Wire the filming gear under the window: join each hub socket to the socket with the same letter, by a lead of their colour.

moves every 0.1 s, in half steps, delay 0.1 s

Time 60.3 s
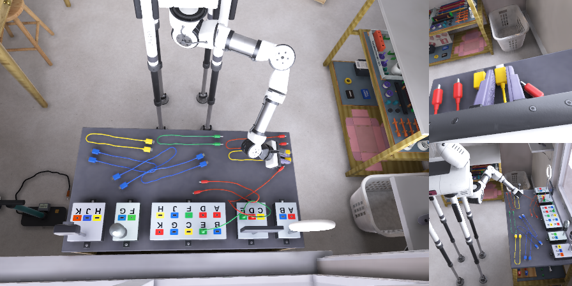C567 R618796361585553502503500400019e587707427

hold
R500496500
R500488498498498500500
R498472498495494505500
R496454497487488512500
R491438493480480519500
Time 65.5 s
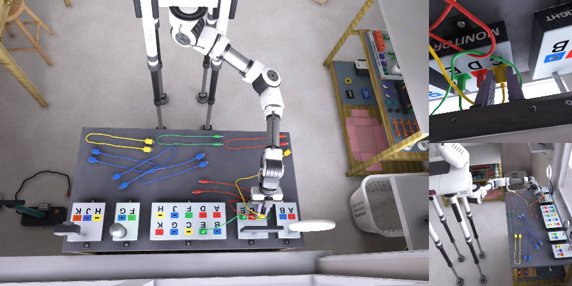C567 R580785298501585447600500503019e580734419

R500498500e499496494
Re499498496
hold
R500498500
hold
R500498500500500498510
R500498500500500498507
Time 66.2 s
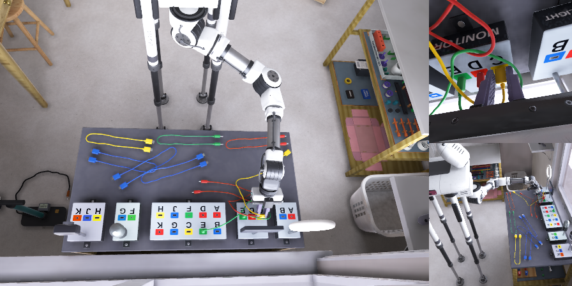C567 R580784298501586449600500503019e580734419

hold
hold
R500496502
R501490506
R502474512504502499500
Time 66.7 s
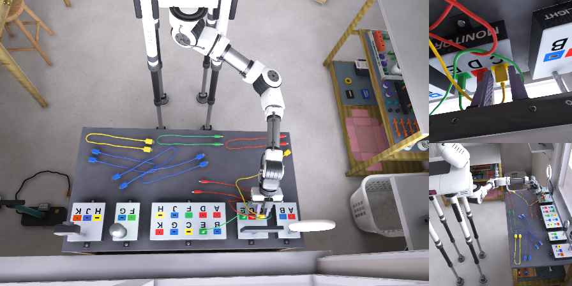C567 R580783298502586449600500503026e580733419

R503456522512506497500
R506446533521510491500
R514444547532516484500
R522452560542522481500
R530466575548524478500e502432484
